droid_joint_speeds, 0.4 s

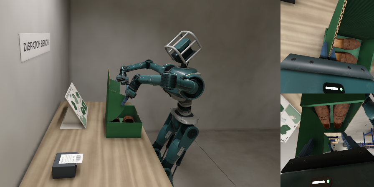R joints 109 72 -118 99 -39 56 -89, 466 -256 280, 14 74 -66, -98 0 -21, 90. L joints 108 37 -108 114 72 -70 78, 500 118 272, 47 -3 -88, -6 -100 0, 2. Torso joints 448. Base. Camera 687 1341 733, -23 -93 -29, -97 21 10

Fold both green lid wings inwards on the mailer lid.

[-0.05, -0.02, 0.03, 0.10, 0.03, -0.13, 0.02, 0.18, -0.02, -0.27, 0.04, -0.11, 0.00, -0.24, 0.52, 1.00, 0.000, 0.000, 0.000, 0.000]
